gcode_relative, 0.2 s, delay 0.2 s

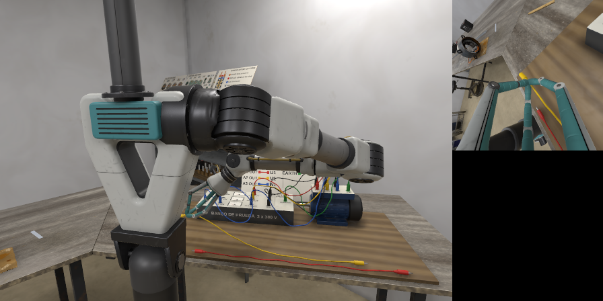R 390 80 1031, -8 72 -69, 28 -65 -71, 0, tips 0 -2 199, 4 3 201, -5 4 201. Base. Camera -462 -307 1461, 94 26 -21, 26 -97 -3

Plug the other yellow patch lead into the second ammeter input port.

G91 G1 X22.0 Y-6.9 Z12.7 A-2.2 B-5.2 C6.1 S60.6
